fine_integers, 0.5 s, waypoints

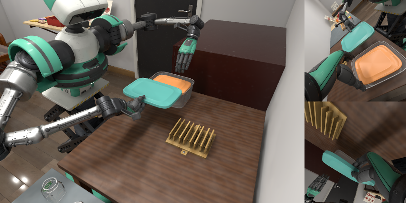R 370 17 954, 1 99 10, 0 10 -99, 0, tips 15 39 124, 23 51 125, 5 51 124, -10 43 56, -22 41 51. L 420 329 996, 0 0 -100, 2 100 0, 96, tips 15 10 124, 21 -104 125, 4 -104 125, -12 -105 122, -28 -101 104. Base. Camera 740 -557 1427, -40 71 -58, 87 49 0
36953,1702,95426,-14676,75,-25,0,1491,3856,12364,2328,5142,12462,534,5092,12356,-1008,4327,5552,-2178,4135,5077,41971,32893,99640,-310,-31407,32,9600,1532,1009,12371,2099,-10436,12458,447,-10417,12533,-1238,-10531,12189,-2760,-10108,10403,0,0,0

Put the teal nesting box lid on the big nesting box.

37081,13991,94030,-13897,-13,-146,0,1791,6449,11166,2112,4239,12066,508,4220,11928,-1022,4356,5530,-2135,4134,5077,42008,32951,99586,-309,-31401,50,9600,1512,1038,12365,2091,-10366,12445,443,-10422,12528,-1234,-10528,12193,-2806,-10324,10269,-10,-9,-1
